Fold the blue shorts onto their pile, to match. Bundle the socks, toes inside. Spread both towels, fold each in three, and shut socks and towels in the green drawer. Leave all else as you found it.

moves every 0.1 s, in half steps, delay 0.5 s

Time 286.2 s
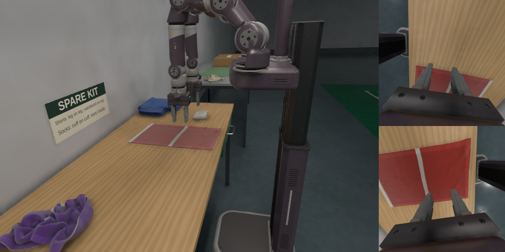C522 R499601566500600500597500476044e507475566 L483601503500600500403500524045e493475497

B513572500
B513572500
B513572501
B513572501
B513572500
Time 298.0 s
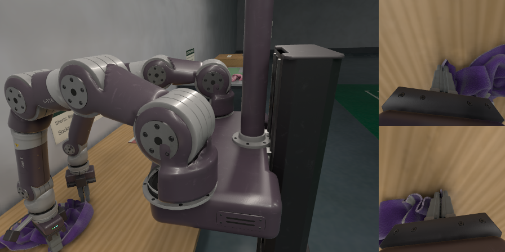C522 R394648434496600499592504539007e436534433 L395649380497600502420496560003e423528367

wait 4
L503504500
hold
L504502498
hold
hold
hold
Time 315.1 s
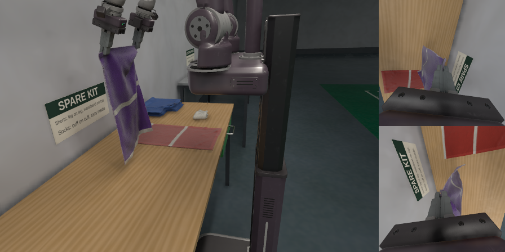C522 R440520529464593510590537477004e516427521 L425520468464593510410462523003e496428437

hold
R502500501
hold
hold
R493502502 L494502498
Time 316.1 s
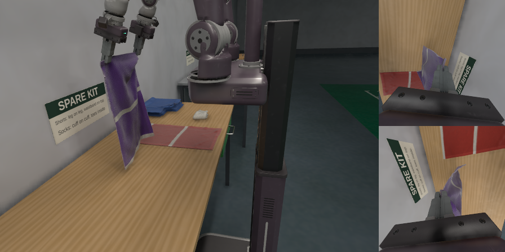C522 R440526529464593510590537477004e516432521 L424526469464593510410462523003e496433437

R445514512500500510500 L447514509504500508500
R446514514500498510500 L447512509504500508500
R447512512500498510500 L447512509505500509500
R447512512500500510500 L445514508505500509500
R447514512500500510500 L445514508505500509500
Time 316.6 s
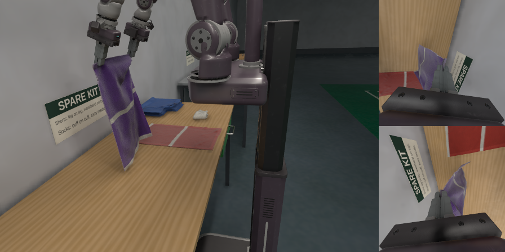C522 R430529531459591509588542477004e507435522 L415528470460591513412458521003e488436440

R446514514500500510500 L445514508504500508500
R446512514500500510500 L445512508504500508500
R446510514501500511500 L447508509505500509500
R445506515501500511500 L446504511504500511500
R445502515501500511500 L443502511503498512500
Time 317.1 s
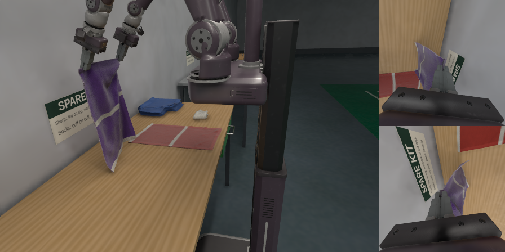C522 R415532534453588507585548477004e496440524 L400532474455588517414452520003e477441443

R445500515503500512500 L443502511503498512500
R446500516503500512500 L443502511503500512500
R446502516503500512500 L445500512503500510500
R445502515504500511500 L446500511503500510500
R446500516504500511500 L447500509504500511500
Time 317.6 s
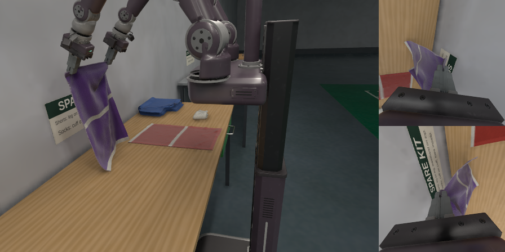C522 R400535537446584507581554477004e486447526 L385535477449583520418445518003e468447445

R452500516503502510500 L450500509504498511500
R462500513501502508500 L458500508503498510500
R471500511501500508500 L471500505501500508500
R484498508 L483500502
hold
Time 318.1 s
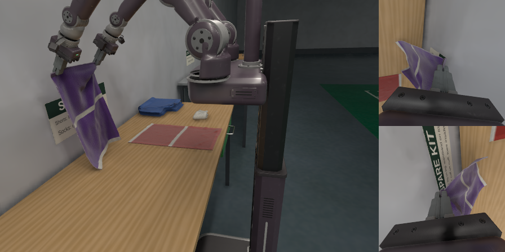C522 R385535541438578509576562479004e478454528 L370535481442578522423438517003e459455448

R500498503
hold
hold
R510508500 L509506495498500499500
R521514499501500498500 L519514492
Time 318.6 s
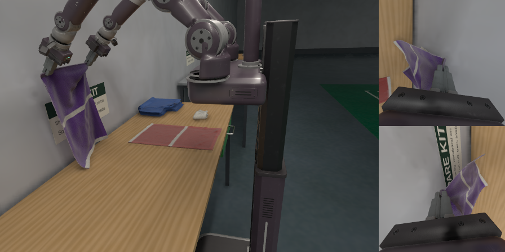C522 R376535543434575509572566479004e475459529 L361536483437575523427434515003e455459449

R532520495501500496500 L530520491498500496500
R540526491499500494500 L537526488499500494500
R545532492499500494500 L544530486498500493500
R547534491501500493500 L547534486498500493500
R547538491501500493500 L547538486498500493500
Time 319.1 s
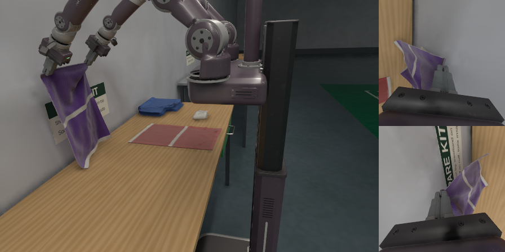C522 R377537543434575509572566479004e475458529 L362536482438575523426434516003e456458449

R546540490498500493500 L544540486498500493500
R543540490498500493500 L544540486498498493500
R545540492499500492500 L544542486498498493500
R546542490 L544542486498500493500
R546542490499500494500 L544540486497500495500
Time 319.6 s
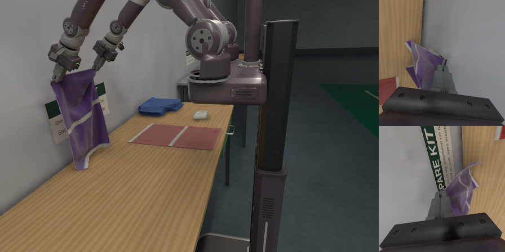C522 R388544541438578509575562479004e478456528 L373544480442578522423438517003e459456448

R546542490501500493500 L544542486498500493500
R546542490499500492500 L544542486498500493500
R546540490499502492500 L545540485498500493500
R549540490 L547538486498500493500
R549538490501500493500 L547538486498500493500
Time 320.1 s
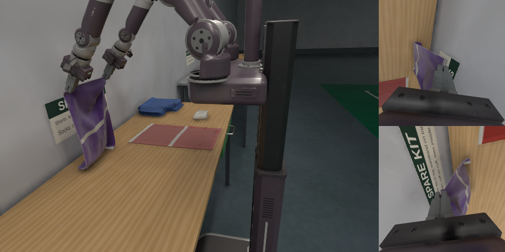C522 R399554538442581507579558478004e478456528 L384554477446582520420443517003e460456448

R549538490499500492500 L547538486498500493500
R547538491498500493500 L548538487498500493500
R547538491498500493500 L548538487498500493500
R549538490498500493500 L547538486498500493500
R549538490501500493500 L547538486498500493500
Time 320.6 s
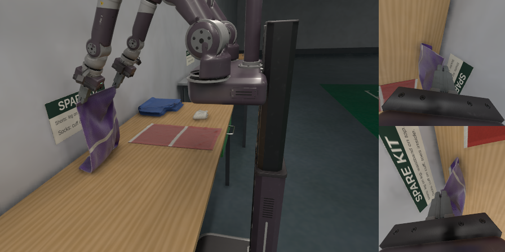C522 R411565535447584507582553478004e478458527 L395565474451585519417447519003e460458449

R545540492499500494500 L544540486499500494500
R542544492499500494500 L541546486499500494500
R540546491499500494500e490520500 L538546487498500496500e479528511
R540548491499500494500 L540546488498500496500
R539546492499500494500 L540546488498500496500
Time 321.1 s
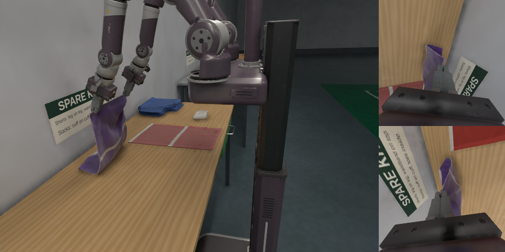C522 R422575532451587505584548477004e476461526 L407574471455588518414452519003e459460450

R539544492499498494500 L539546490498500496500
R536540493498498496500 L534540489498500496500
R532536495500500497500 L530536491498500496500
R531534496501502496500 L530534491499500494500
R534540496 L534538489
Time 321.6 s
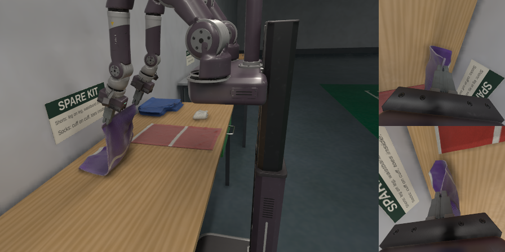C522 R432586529455589505586545477004e473468525 L417586469458589518413455520003e455467453

R538544494499500494500 L538544487498500496500
R539546492499500494500 L538546487497500495500
R542546492499500494500 L538546487498500493500
R541546494499500494500 L537546488
R539548492499500494500 L540546488498498496500
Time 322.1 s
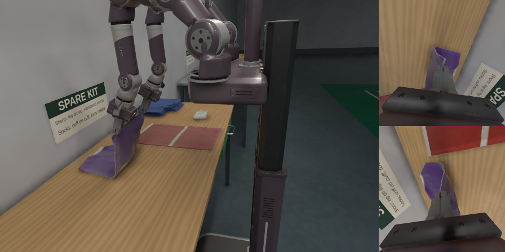C522 R440596528458591504588542477004e470476525 L425596467462591517411459520003e453475454

R540548491499500494500 L540546488497498495500
R542546492499500494500 L540546488498500493500
R541546494499500494500 L540546488
R542546492499500494500 L540546485498500496500
R540546491499500494500 L540546485499500494500
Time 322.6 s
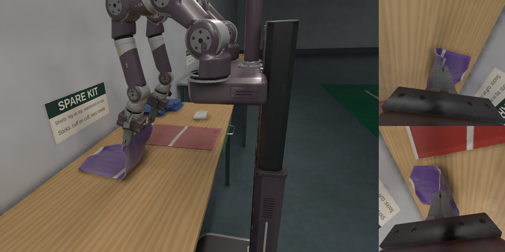C522 R449608526461592503589538476004e467487524 L434608464465592516410462521003e450486457

R542546492499500494500 L541546486499500494500
R542546492499500494500 L540546488498500496500
R542544492499500494500 L540544488497500495500
R539542492 L540542488
R535538494498500496500 L535538487498500496500
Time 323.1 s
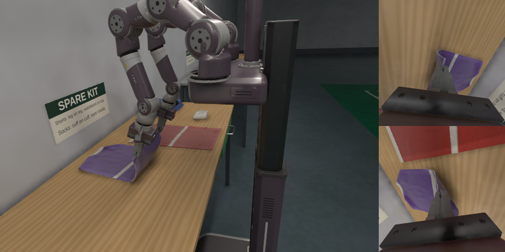C522 R459620523465594502591534476004e465500522 L444620462469594515408466521003e449499459

R531530496e618506498 L529530489
R524522498501500496500e631494498 L522522492500500497500
R524512498 L515512494
hold
L504500495498500499500
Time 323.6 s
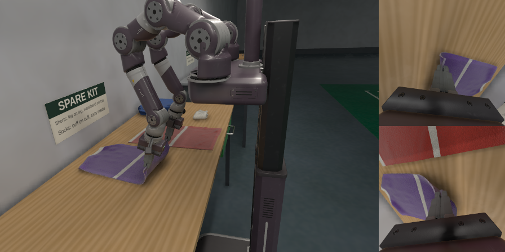C522 R468632521468595501592531476004e465513520 L453631460472595514407470522003e451512461

hold
hold
B493500500
B479500501
B463500502
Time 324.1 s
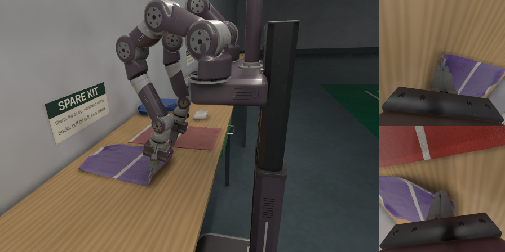C522 R472635520470595501592530476004e482512520 L457635459473595515407471522003e451515461

B452500502
B448500502
B450500502
B460500501
B475500501
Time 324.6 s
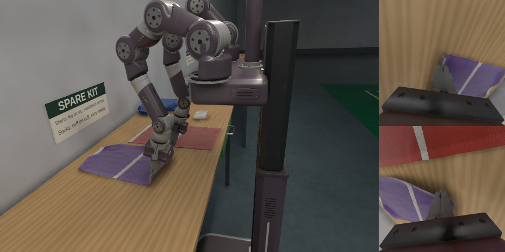C522 R475636519470596501593529476004e490512517 L461636458475596514407472522003e459515459

hold
hold
hold
hold
hold
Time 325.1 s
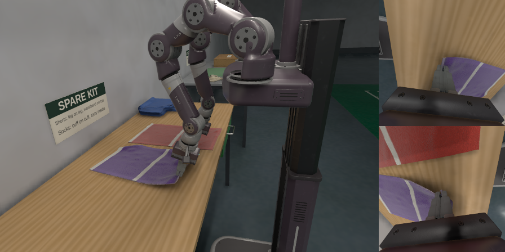C522 R502635512469595501592530476004e512512512 L488634450473595514407470521003e482515453

hold
R507500501
hold
hold
hold
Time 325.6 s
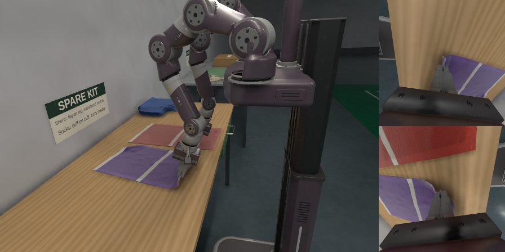C522 R500636512470595500593529476004e511512512 L486635451474596514407471521003e481515453

R503498500500500500500 L503498500500500500500
hold
R508502499500500497500 L505502497498500499500
R511508499499500494500 L508508496498500496500
R512514497501500493500 L511514496497500495500
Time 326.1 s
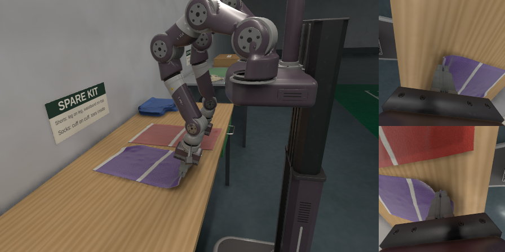C522 R501636512470595501593529476004e512512512 L487635451474595514407471521003e482515453

R517518495500500490500 L514518495495500491500
R522520494499500489500 L517522495493500489500
R522520494499500489500 L517522495495502491500
R519522495498500486500 L515520497495502491500
R517522495498500486500 L515520497494500488500
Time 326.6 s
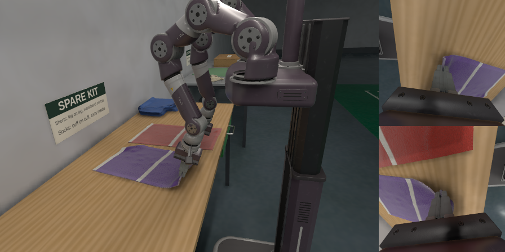C522 R502636512471596500593528476004e511513511 L487636451475596514406472521003e482516454

R515522497500500487500 L512520497494500488500
R512520497500500487500 L511518496495500491500
R510518497501500488500 L508514496496500492500
R506512499502500491500 L508510496497500495500
R506506499499500494500 L504504498498500496500
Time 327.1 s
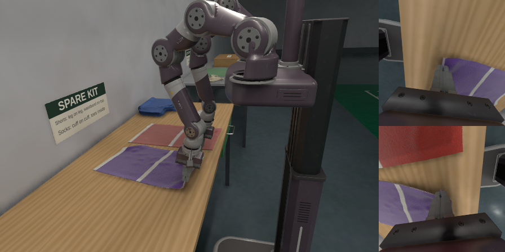C522 R506642510482598499595518476004e510517510 L491642450483598509404482523003e482519455

L503500500
L502500501500500500500
hold
hold
R506500499501500498510
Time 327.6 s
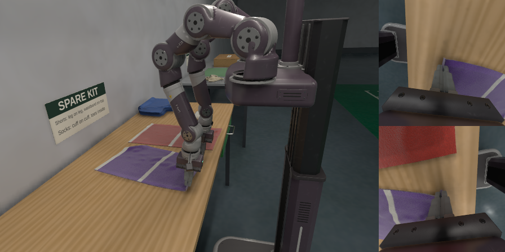C522 R508647510491600500597509476004e509521510 L493646449490599505403490524003e482522455

R508500499501500498520
R510500497
R508498496500500497512
R508498499
R508498499
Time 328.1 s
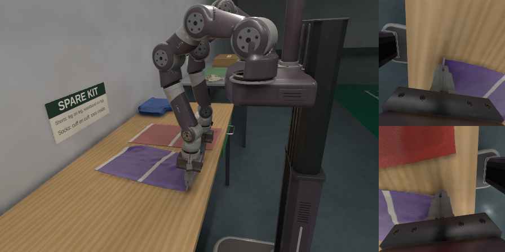C522 R508647510491600499597509476004e509521510 L493646450491599505403490524003e482522456

hold
hold
hold
R503488500501500498500
R503474500501500496504
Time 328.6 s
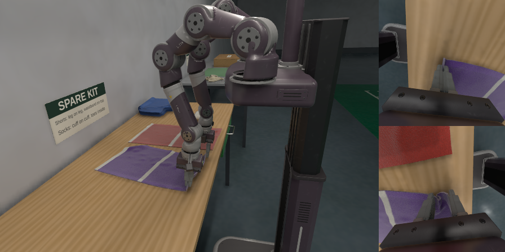C522 R510647509493600500597507476036e509521509 L493646449491599505403490524003e482522456

R503460500
R506452499499500494503
R506450499501500493500
R504450501501500493500
R504458501
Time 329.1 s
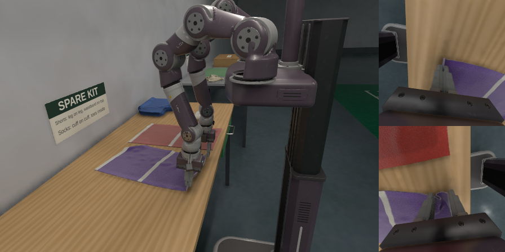C522 R511644509494600500597505476040e509518509 L493646450491599505403490524003e482522456

R504468501501500496500
R503482500
hold
hold
hold
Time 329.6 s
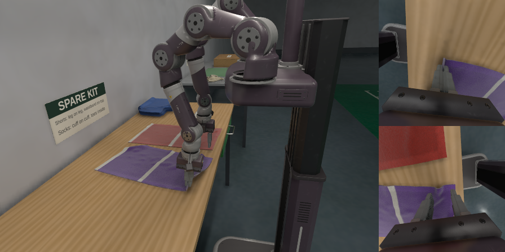C522 R512632509499600500597501476043e509505509 L493646449491599505403490524003e482522456

hold
R505506497499500502500
R509512492
R511518486500498503500
R514524483500498503497
R518528481499500504500
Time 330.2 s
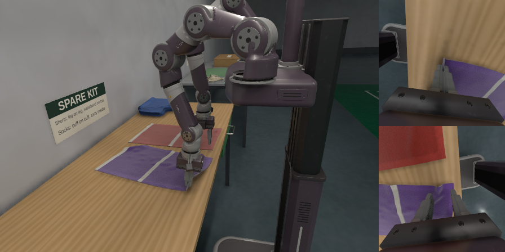C522 R512630509501600500597500476043e509503509 L493646449491599505403490524003e482522456

R519530479
R518532481498500503500
R516532482498500503500
R511534489499500504500
R505532497499500504500
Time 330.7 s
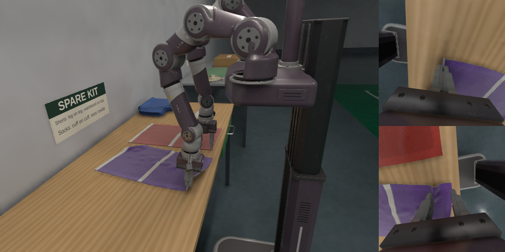C522 R515636506498600500597502476043e510509505 L493646449491599505403490524003e482522456

R502526501
R500518500499500502500
R501510498
R503502500
hold
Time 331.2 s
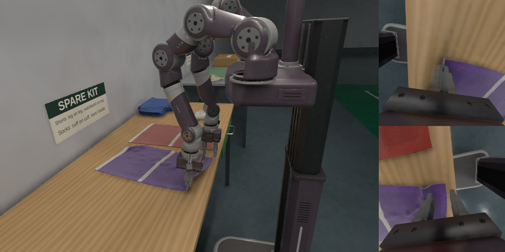C522 R518645502495600499597504476040e511519501 L493646449491599505403490524003e482522456

hold
hold
R500500500
R500502500
R501504498
R501504498
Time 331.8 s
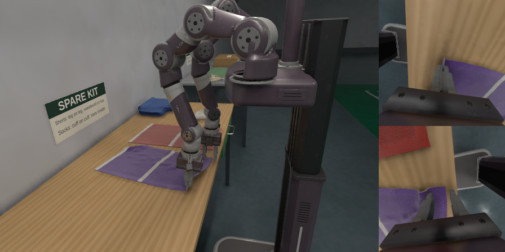C522 R518648502495600499597505476040e512522501 L493646449491599505403490524003e482522456

hold
R502502501
R502504501
R500504500500500500492
R497500500
R496498502500500500493
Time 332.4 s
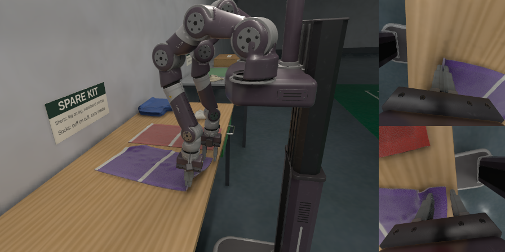C522 R518649502495600499597505476040e512523501 L493646449491599505403490524003e482522456

R493500502
R493502502500500500492
R493502502
R492502501500500500492
R494502501499500502492
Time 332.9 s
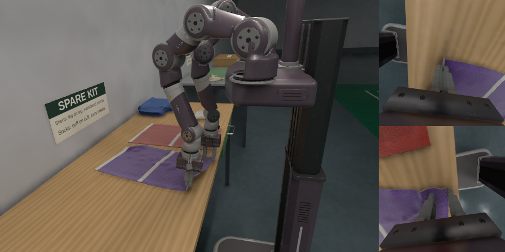C522 R517650503495600499597505476024e511524502 L493646449491599505403490524003e482522456

R497502500500500503495
hold
R500502500500500500500
hold
hold
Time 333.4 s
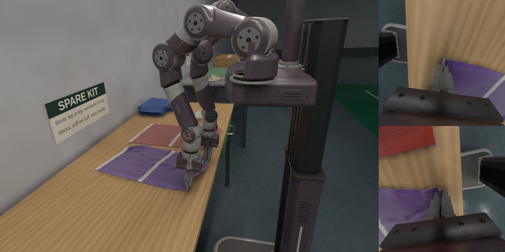C522 R515650503495600498597505476007e511524503 L493646449491599505403490524003e482522456

R494490501 L500488500498500499500
R489474501 L498474499498500496500
R483456505 L494462501
R481444505 L493454499498500496500
R477436507501500498500 L490448500497500495500
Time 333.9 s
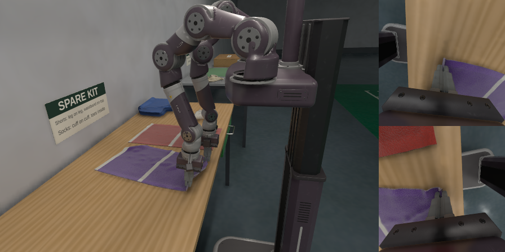C522 R515650503495600499597505476004e511524502 L493646449491599505403490524003e482522456

R474430507 L490444500497500495500
R472428506501502498500 L486440502497500495500
R472430506 L480434502
R471430508500500497500 L479430504498500496500
R469428507501500496500 L479430504
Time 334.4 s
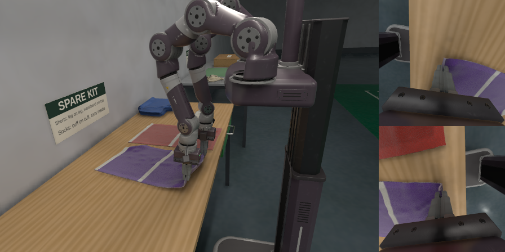C522 R510638504494600499597505476004e509512504 L491636450494600503403493524003e480511455

R471428508 L476430504498500496500
R471428508 L476430504
R471430508501500496500 L479430504
R471430508 L478430506500500497500
R469428507500500497500 L476430504498500496500
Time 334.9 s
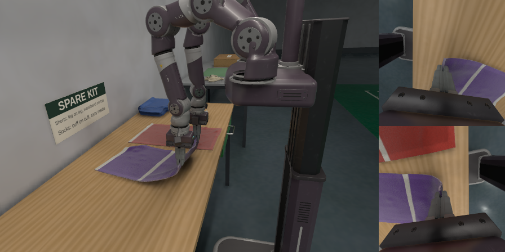C522 R502619506496600499597504476004e510493507 L485618450497600502403496524003e481492453

R471428508500500497500 L476430504
R474428507 L479428504
R477428507 L481428505
R481426505502500501500 L483426505502500501500
R483424505501500506500 L485424503502500504500
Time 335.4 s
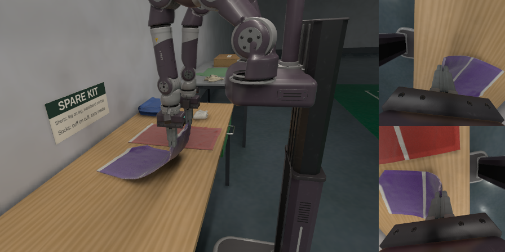C522 R493600508498600500597502476004e513476510 L478599452499600501403499524003e485473448

R488422503499500507500 L488424503502502507500
R488422503499500507500 L488424503502502507500
R488422503499502507500 L486424505502500507500
R486424505501502508500 L486424505502500507500
R486424505501500508500 L486424505503500505500
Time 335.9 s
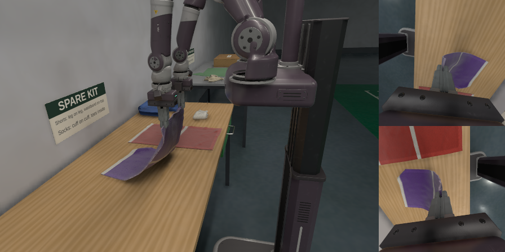C522 R487580510496600500597504476004e521462511 L473580453497600501403497524003e494456443

R488422503499500507500 L488424503505500507500
R490422500501500508500 L490424503504500508500
R494422501500500510500e527484498 L496422502503500510500e553462478
R500422500500500513500 L500422500504500511500
R503422500499500514500 L502424501504500511500
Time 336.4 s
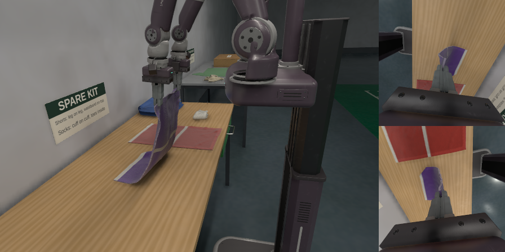C522 R483560511489599500596511476004e534449512 L469559454491599504404490524003e508443436

R503426500500500513500 L503428500504500511500
R500432500500500510500 L503432500505500509500
R500444500501500508500 L500446500504500508500
R500460500501500506500 L499462502502500507500
R500480500 L499480502
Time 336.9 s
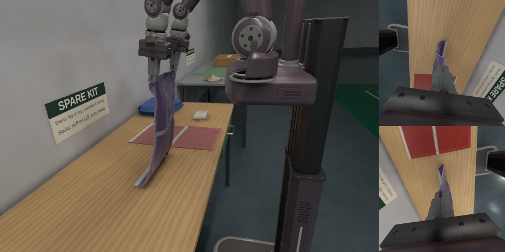C522 R482539511479598500595520476004e548441512 L467539454482598508405480524003e523433430

R500494500 L500492500
hold
R500498500500500503500
R501498498
hold
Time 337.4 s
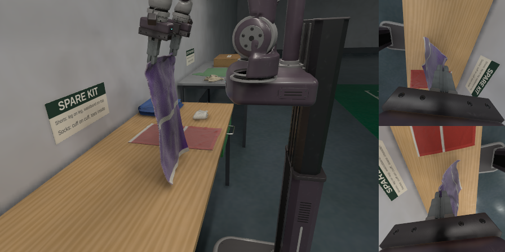C522 R482526511473596500593526476004e557437512 L467526454475596511406473523003e533431425

hold
hold
hold
hold
hold
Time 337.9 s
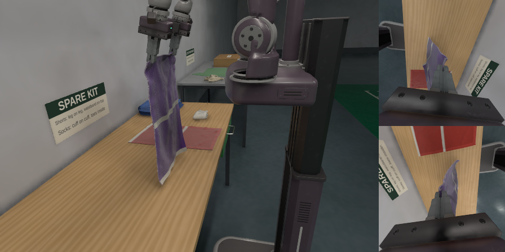C522 R482526511472596500593527476004e557437512 L467526454475596511406474523003e533430425

hold
hold
hold
hold
hold
